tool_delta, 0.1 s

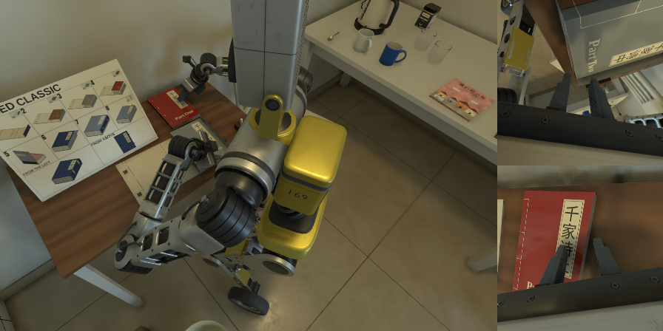R -226 795 901, -55 83 8, 45 22 87, 41. L -68 748 574, 36 76 54, -36 -42 83, 28. Base. Camera 821, 5 82 57, 100 -6 0

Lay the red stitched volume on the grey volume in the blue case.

R494520496499499500499 L500500500 B500500500
